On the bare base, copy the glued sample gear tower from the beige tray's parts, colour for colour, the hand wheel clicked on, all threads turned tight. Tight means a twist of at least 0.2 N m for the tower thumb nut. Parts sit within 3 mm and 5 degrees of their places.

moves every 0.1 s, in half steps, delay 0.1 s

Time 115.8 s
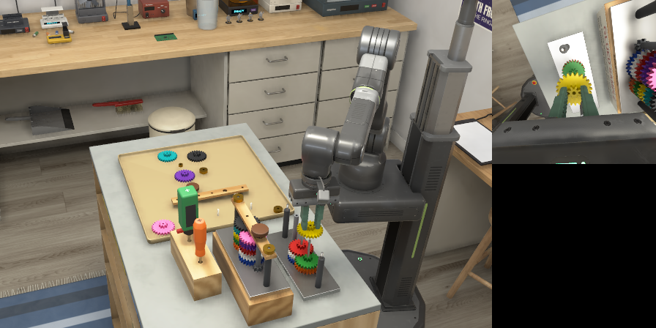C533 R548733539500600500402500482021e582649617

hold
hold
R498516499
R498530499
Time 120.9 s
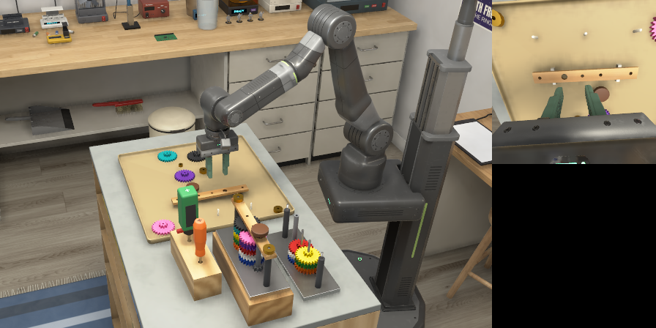C533 R485750620501600500408501461036e555646644

R423528566500494502500
R425528563500496500500
R426530561500496500500
R436526550500496502500
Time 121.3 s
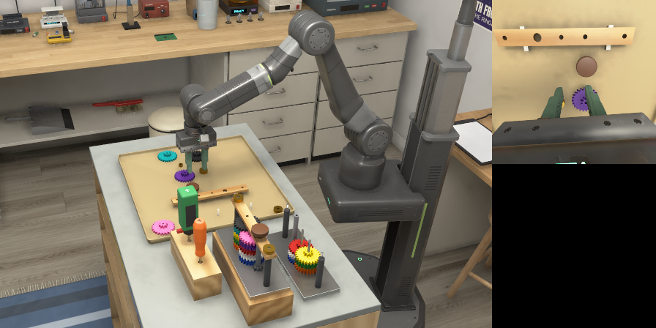C533 R469756634501600500410501457036e542653647

R453520536500496502500
R472512521
R486506510
hold
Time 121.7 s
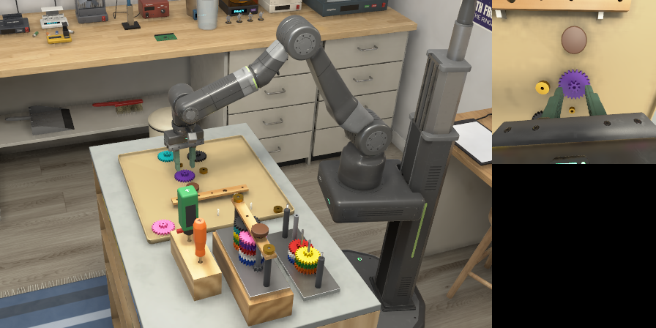C533 R461760641500600500411500455036e534658649

hold
R498516499
R498528499
R496530499
R496522499
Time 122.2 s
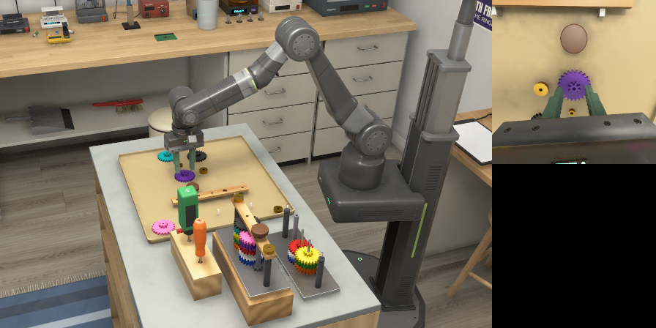C533 R461763641500600500411500455036e533659649

R496514501
hold
hold
R498502499
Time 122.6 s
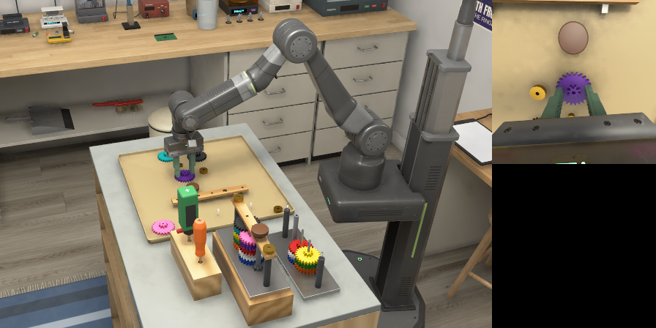C533 R461766641500600500411500455036e532660649

R498502499500500498464
hold
hold
hold
hold
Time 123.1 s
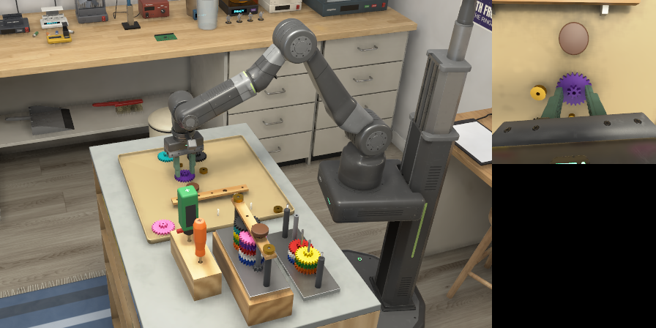C533 R461765641501600500411500455035e532660649

hold
R496500499
R498484499
R502466493
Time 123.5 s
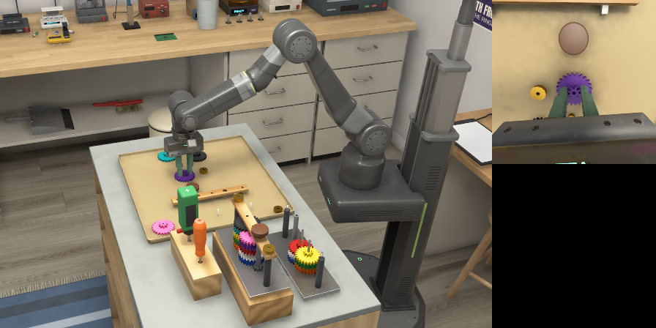C533 R461765641501600500411500455021e532660649

R519454475500502500500
R536452454500506500500
R551456438502506500500
R557460431502506500500
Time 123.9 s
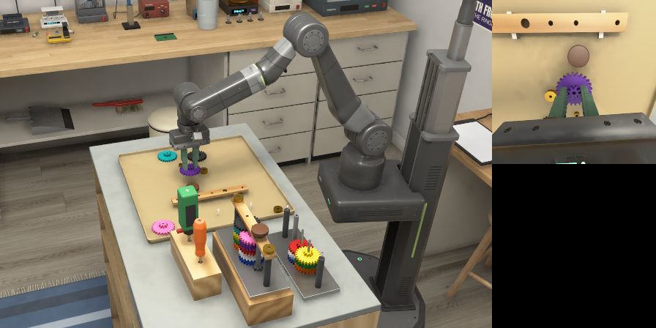C533 R467755634500600500409500457021e539655648

R561466428500506498500
R563470427498506499500
R562472425500508498500
R564472425500508498500
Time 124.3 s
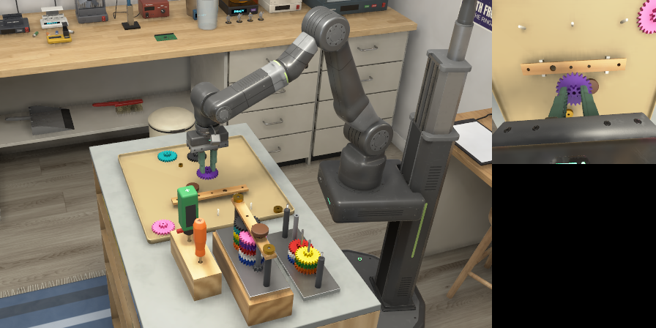C533 R482747618500600500408500462021e551648644

R564476425500506500500
R564476425500506500500
R564478425500506498500
R564480425498506499500
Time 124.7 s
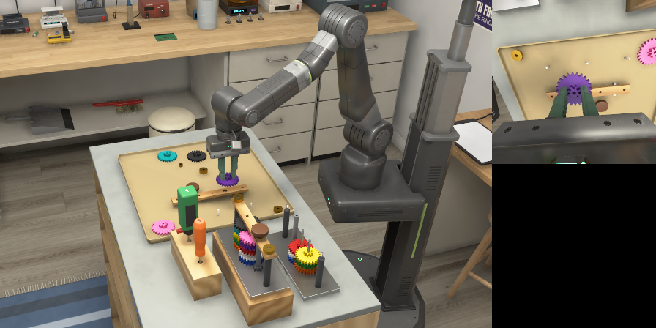C533 R497741601500600501406500467021e562644641

R564480423498508499500
R566480424500508498500
R566482424500506500500
R564484425500506500500
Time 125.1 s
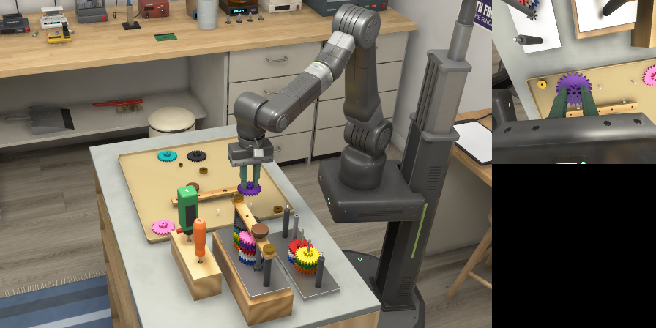C533 R512736584500600501404500472021e570643637

R564484423500506498500
R566486422500506498500
R566490424500506498500
R566492424498508499500
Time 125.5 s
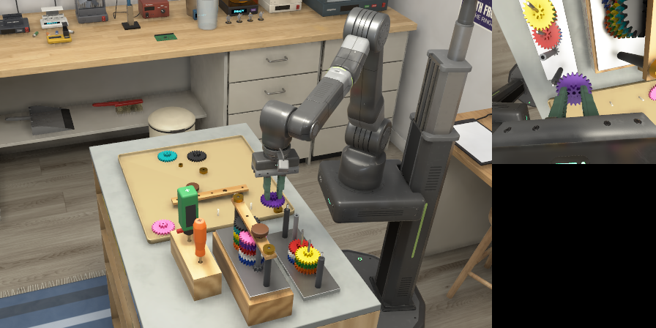C533 R527732567500600501403500477021e576643632

R564494425498508500500
R560498432500506500500
R543508448
R527514467500502498500
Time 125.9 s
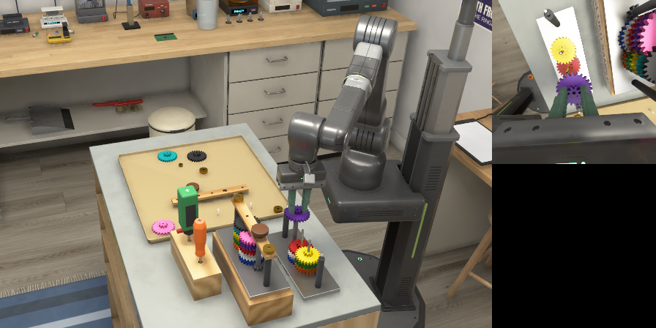C533 R542731552500600501402500482021e581645626

R511510485
R501506496
hold
R498502500
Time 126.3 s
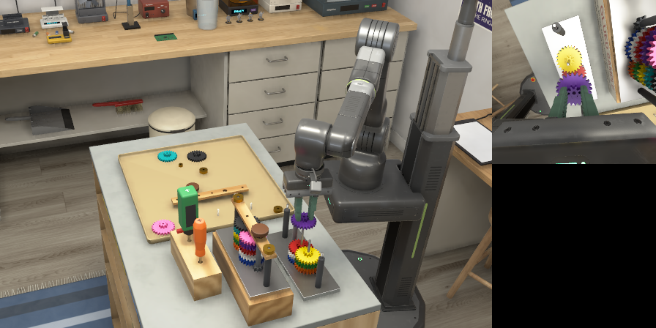C533 R544733548500600500402500483021e582646623

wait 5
R498516500
R498528500
R498530500
R498524500
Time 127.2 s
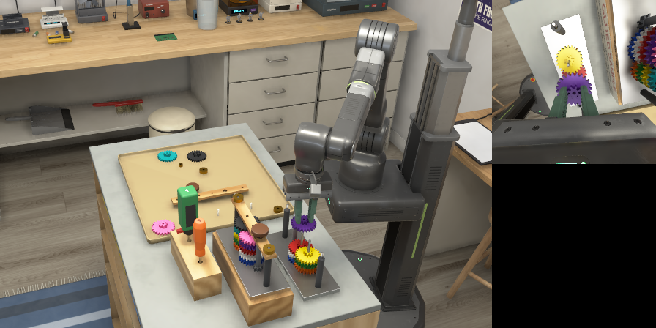C533 R544736549500600501402501482021e582647622

R498520500
R498516500
R499512502500500500500
hold
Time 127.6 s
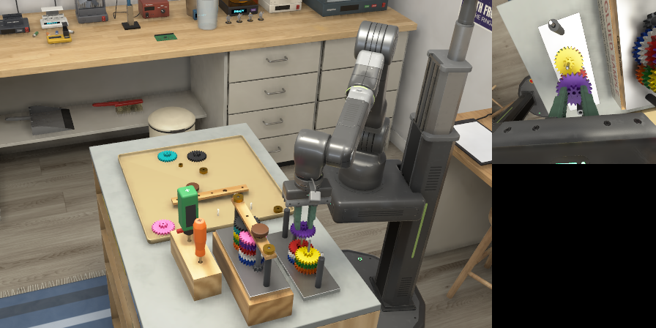C533 R544740548500600500402500482021e581647621

hold
R499518502
R499536502
R499540502
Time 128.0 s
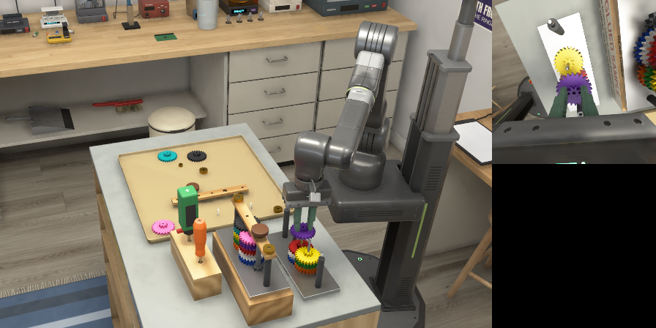C533 R544742548500600499402500482021e581647620

R499536502
R499530502
R499524502
R499514502
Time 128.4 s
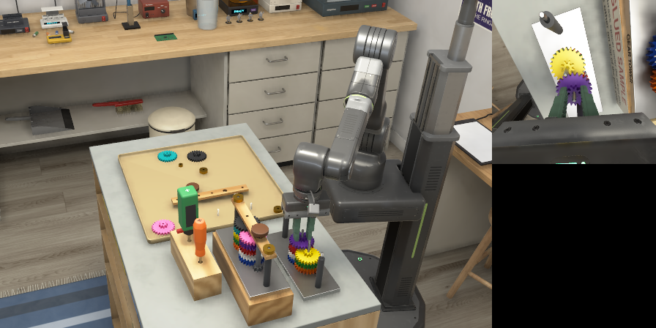C533 R544750548500600500402500482021e580649618

hold
hold
R499502502502500500515
hold
hold
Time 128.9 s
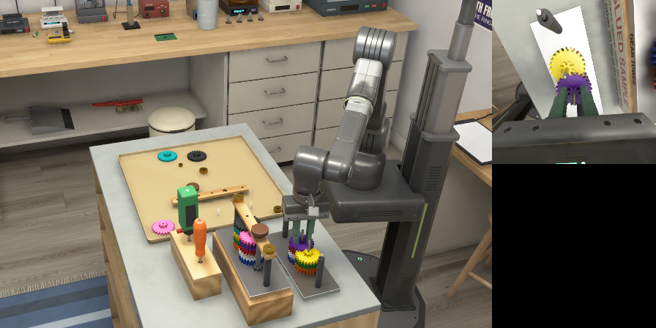C533 R544751548500600500402500482021e580650617

hold
hold
hold
R498492499
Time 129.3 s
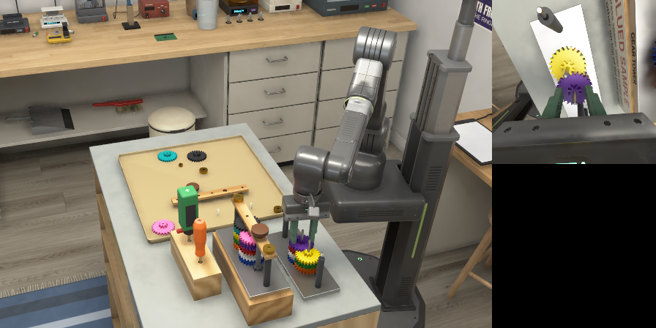C533 R544751549500600500402500482036e580650617

R498470499
R495450503
R490438509
R476442526500498500500
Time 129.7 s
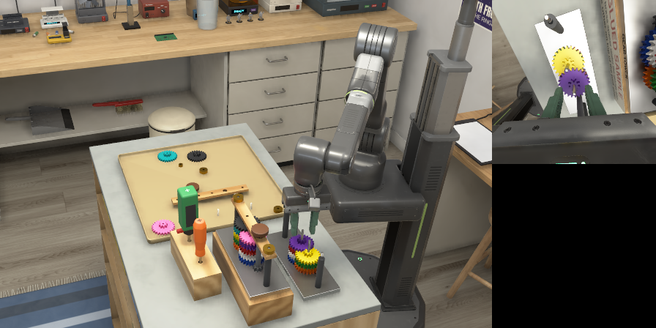C533 R544743549500600500402500482036e581648620

R455458552500496500500
R439476570500496498500
R430490578500496498500
R429500581500496500500
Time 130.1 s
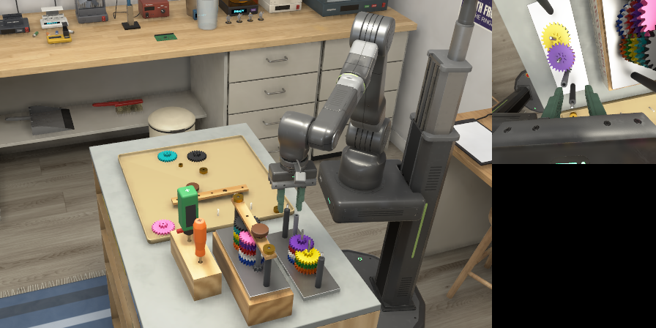C533 R534734561501600500402500480036e579644628

R429506583500496502500
R431510582502496501500
R431512580502496500500
R429514581500496500500
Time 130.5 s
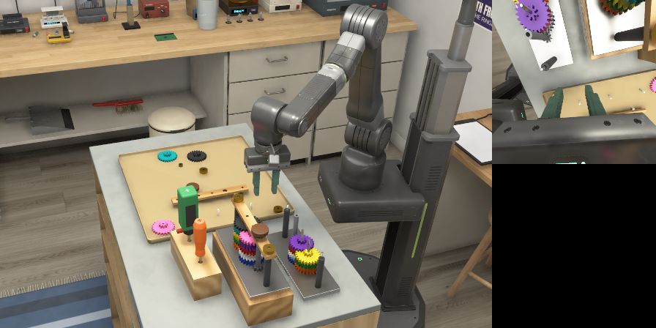C533 R519735579500600500403500477036e575642636

R429516581500494500500
R431516580
R431520580502496501500
R429520581502496501500
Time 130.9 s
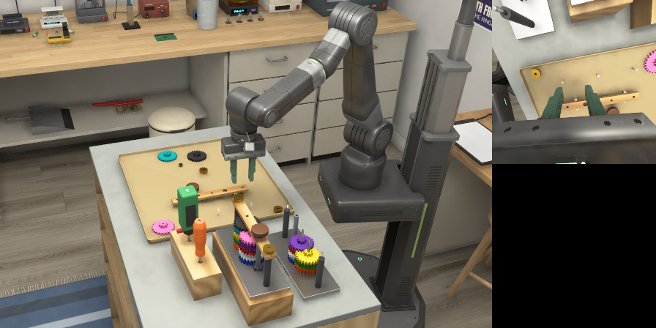C533 R504739597501600500404501473036e568642640

R429520581500496500500
R429522581500494500500
R431524580
R431524580500496502500
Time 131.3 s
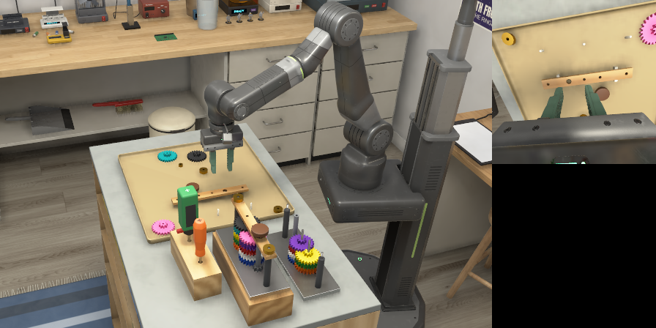C533 R489743615501600500405501469036e559644644

R431524580500496502500
R431524580502496500500
R428524579502494500500
R428526579
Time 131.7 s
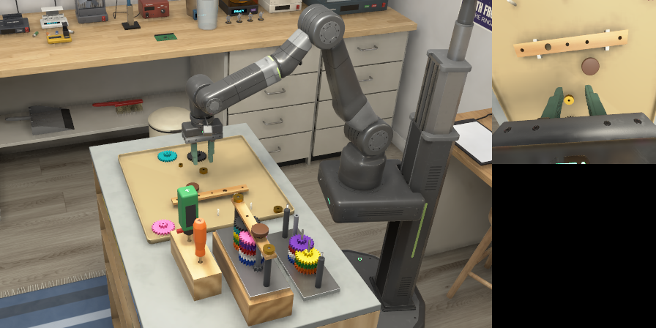C533 R474748633501600500406501466036e549649648

R431528580500496502500
R431528580500496502500
R430526578500496500500
R430528578500496500500
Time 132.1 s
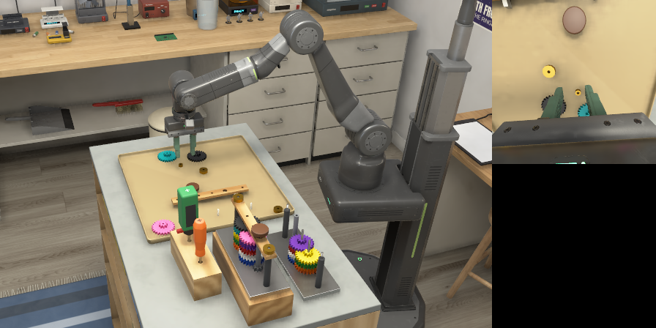C533 R459754651500600500407500463036e536655654

R434528576500496500500
R443524563500496502500
R456518548
R472510527500498500500
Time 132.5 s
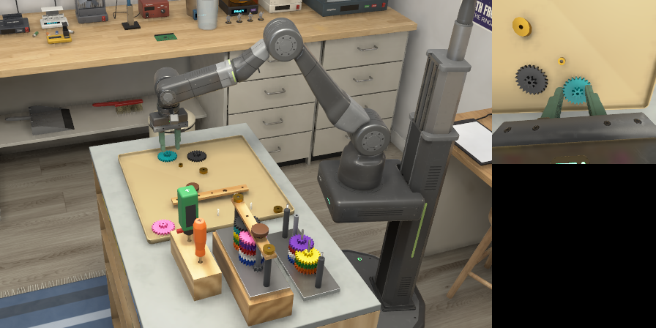C533 R446759666500600500408500460036e525664660

R486506512
hold
hold
hold
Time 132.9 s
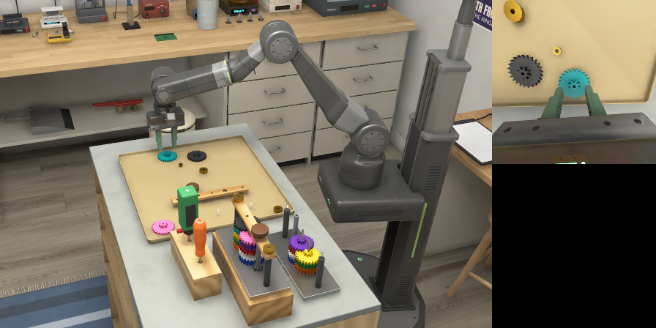C533 R444760669500600500409500460036e522666662

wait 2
R493502498
hold
R495504497
hold
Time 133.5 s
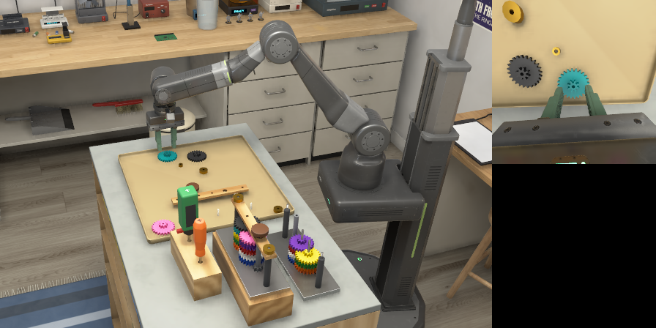C533 R444760669500600500408500460036e522666662

hold
R496516501
R497528503
R496530501
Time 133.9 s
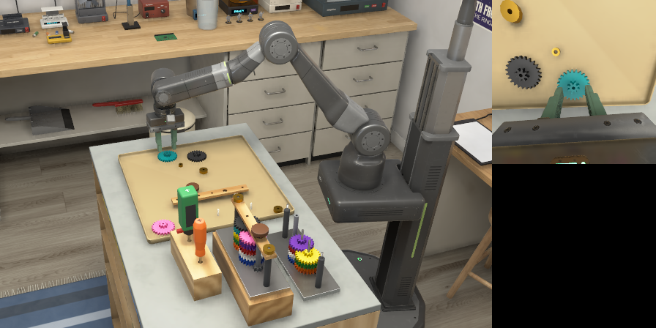C533 R444762669500600500408500460036e521667662

R496524499
hold
hold
R496502501
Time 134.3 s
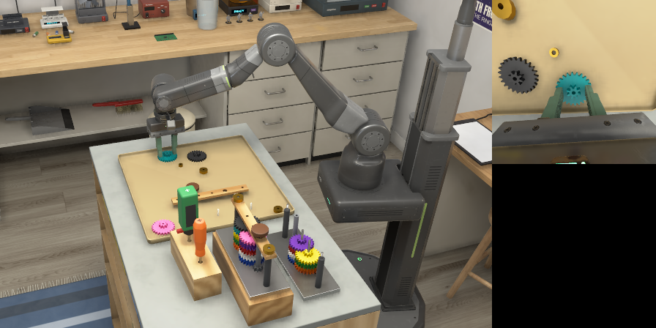C533 R444765669500600500408500460036e520668662

hold
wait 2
R496502499502500500464
hold
R496504499500500500500
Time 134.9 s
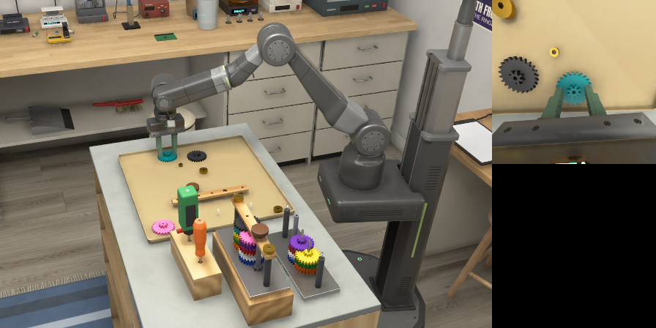C533 R444765669500600500408501460036e520668662

hold
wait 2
R498494499
R497476497
R508462482500502500500
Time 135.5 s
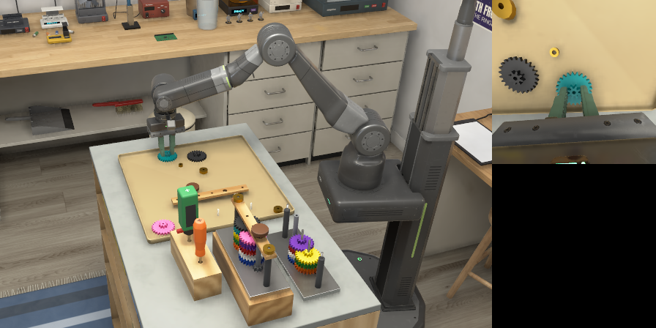C533 R444765669500600500408500460021e520668661

R527458459
R545458438500504500500
R554462427
R559468422500504498500
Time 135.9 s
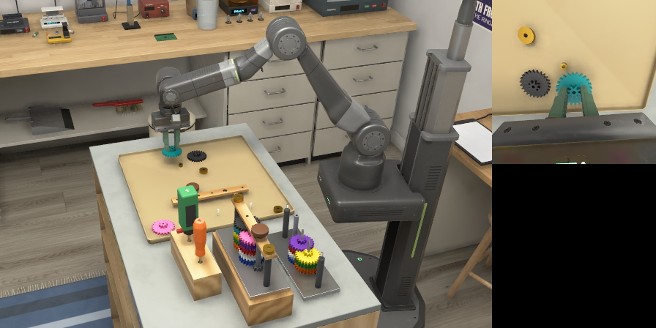C533 R451756660500600500408500462021e528661658

R561472420500504498500
R560476418500504498500
R560478418500504498500
R563478419500504498500
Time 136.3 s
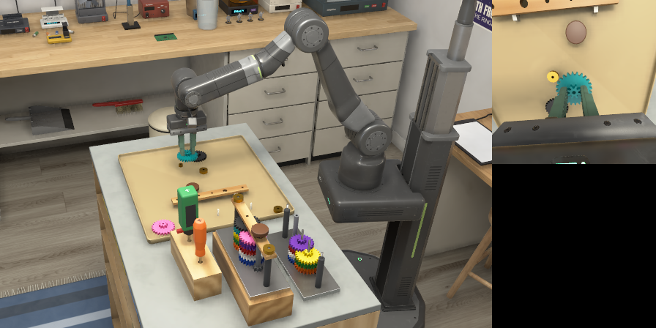C533 R465749643500600500407500464021e541652652

R563478419500504500500
R562480417500504500500
R562482417498504499500
R562482417498504499500
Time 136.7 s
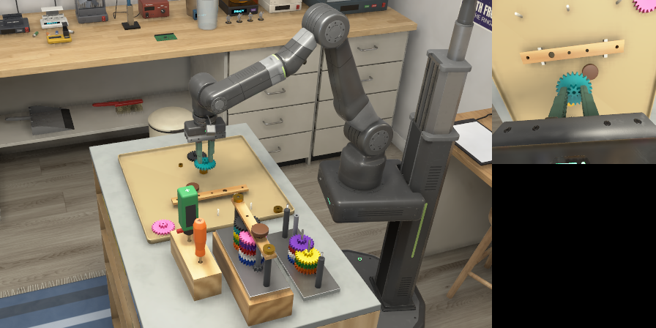C533 R480744625500600501405500467021e553647647

R562484417500504498500
R562484417500504498500
R562486417500504498500
R562484417500504500500
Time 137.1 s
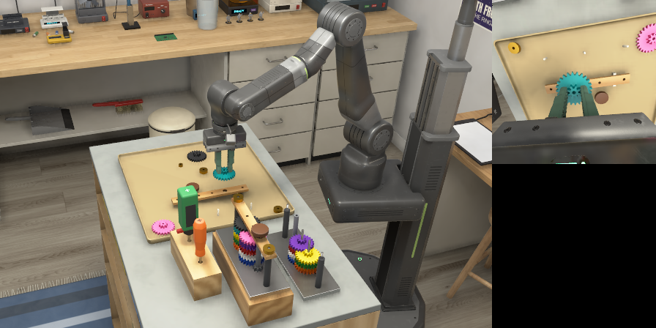C533 R494739606500600500404500470021e562644642

R562484417498504500500
R563486419498504499500
R562488417500504498500
R562488417500504498500
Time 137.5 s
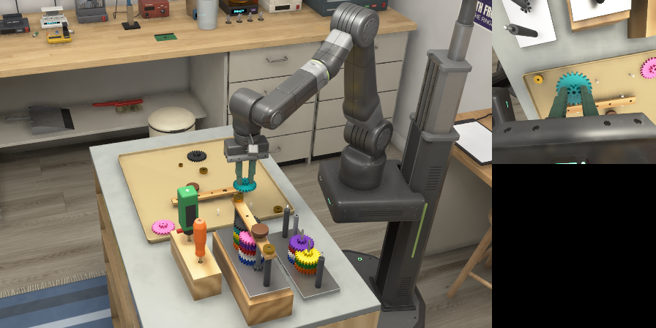C533 R509736588500600500404500474021e570643638

R564488417500504498500
R564490417498504500500
R564492417498504500500
R564492417500504498500
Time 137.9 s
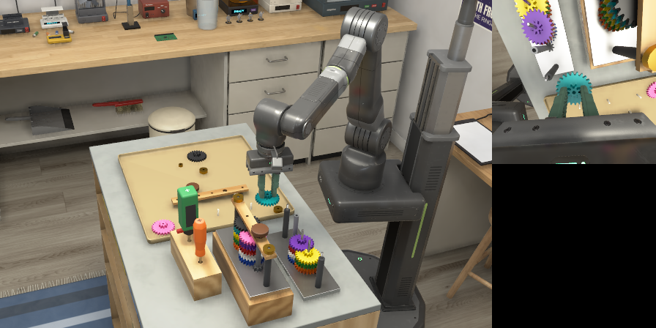C533 R524733569500600500403500477021e575643632

R564494417500504498500
R562498417500504498500
R561500420500504498500
R552504432498504500500
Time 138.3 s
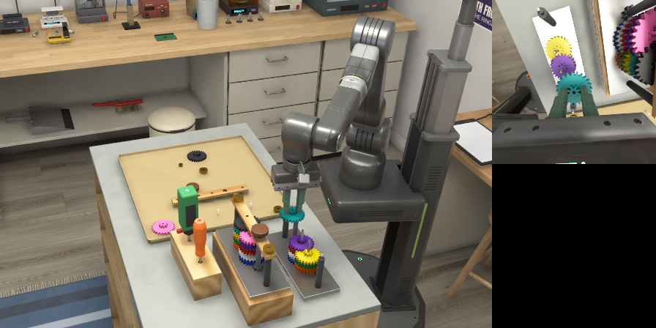C533 R539731551500600500402500480021e580646624

R536512454
R519512475
R505506488500500498500
R498502499
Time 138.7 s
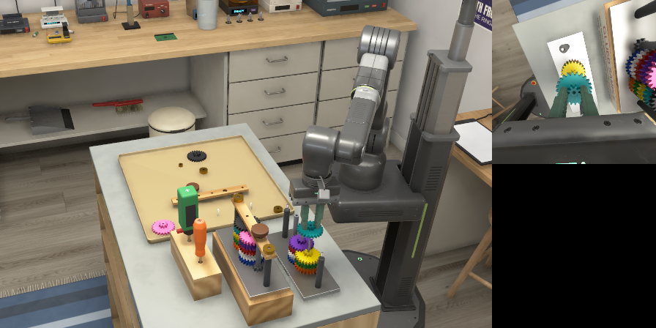C533 R548733540500600500402500482021e583649617

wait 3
R498502500
hold
R499502502
hold
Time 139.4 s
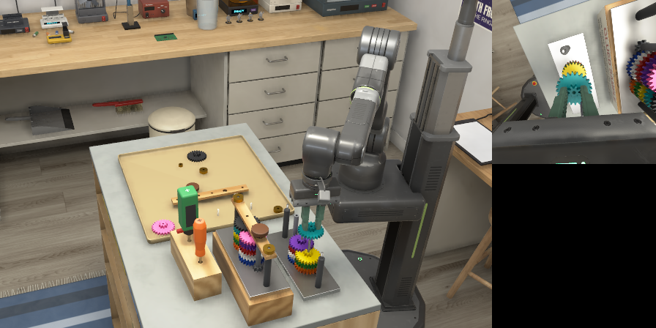C533 R548733539500600500402500482021e582649617

hold
hold
R498516499
R498528499
R498530499
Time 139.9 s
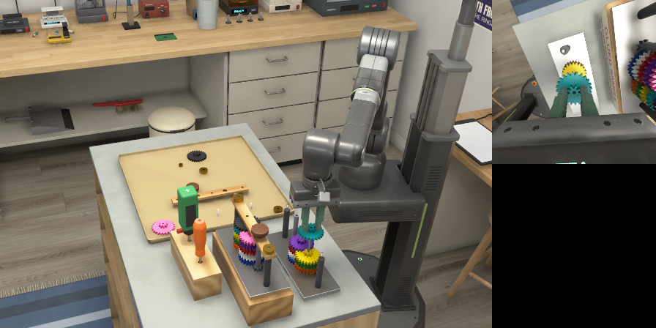C533 R548735540500600500402500482021e582649617

R498526499
R498522500
R498516500
R498508500
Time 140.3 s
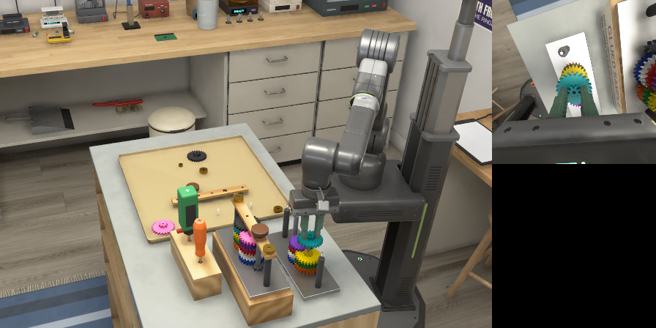C533 R548740539500600500402500482021e582650615

hold
hold
R498516500
R498530500
R498532500
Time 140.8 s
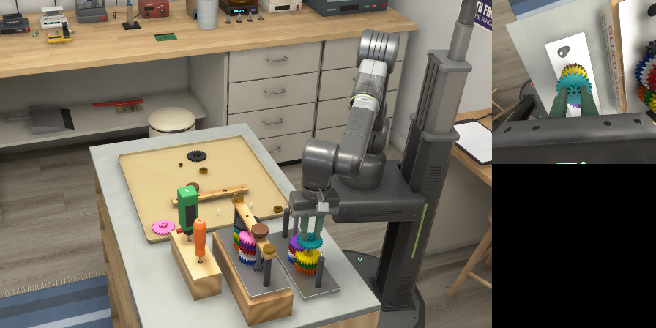C533 R548742539500600500402500482021e582651615

R498528500
R498524500
R498518500
R498510500
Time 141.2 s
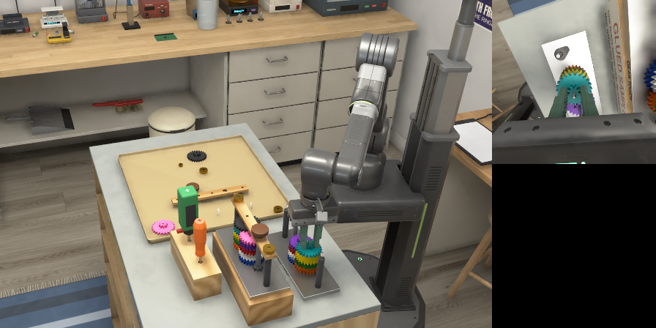C533 R548748539500600500402500482021e581652613

hold
hold
R498502500500500500515
hold
hold
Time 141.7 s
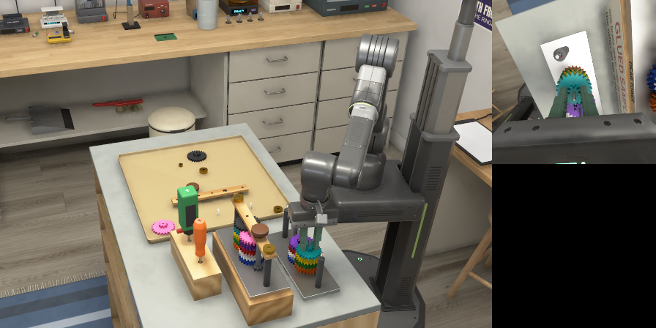C533 R548749539500600500402500482021e581652612

hold
R498498500
R496482501
R497462503
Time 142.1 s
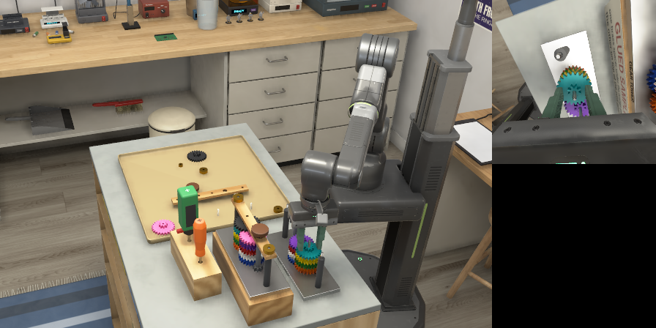C533 R548748539500600500402500482036e581652612

R490442511500502500500
R483430523
R467430543
R452442559
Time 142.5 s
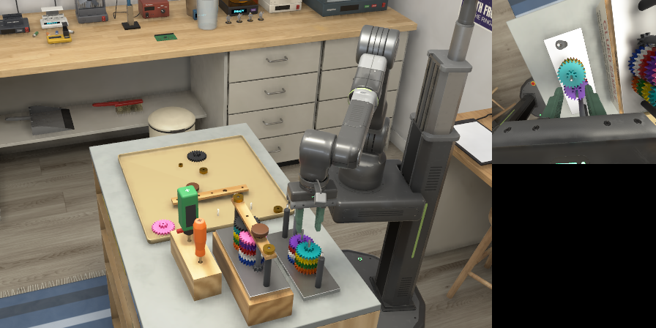C533 R546735543500600499402500483036e582649618

R438456568502502500500
R430470568
R423482566500502500500
R418492563
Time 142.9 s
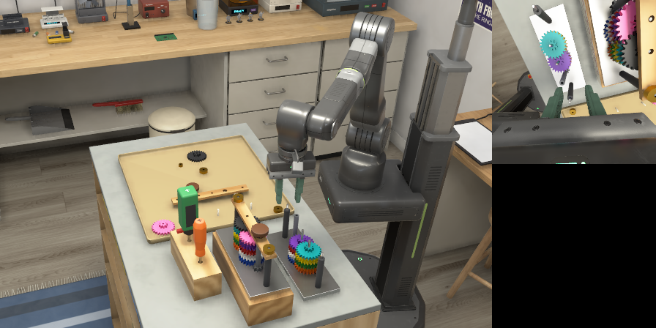C533 R532725558500600500401500484036e579644628

R413502558500502500500
R410512553
R408522545502502500500
R407528539
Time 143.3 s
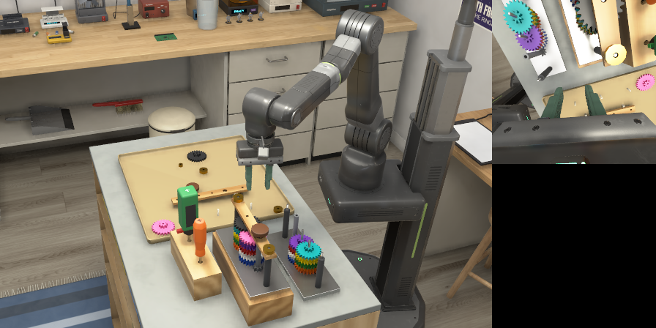C533 R513726570501600499401500485036e572644632

R405534533
R406538529500502502500
R407544522
R407548516500502500500
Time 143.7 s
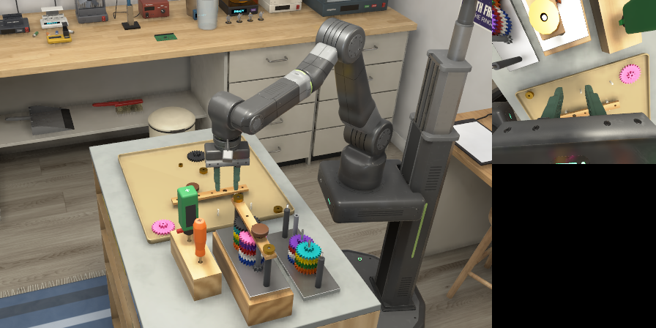C533 R493734577501600500401501486036e560650629

R408552512500502500500
R408554510500502502500
R409556506
R412558501500502500500
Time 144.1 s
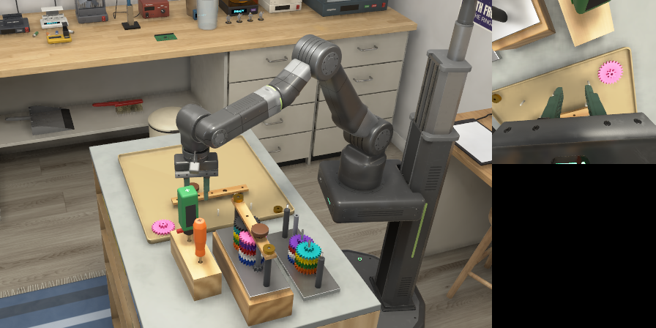C533 R473745580501600500401501487036e545661624

R415558498
R420556494
R439544494499502502500
R458530496
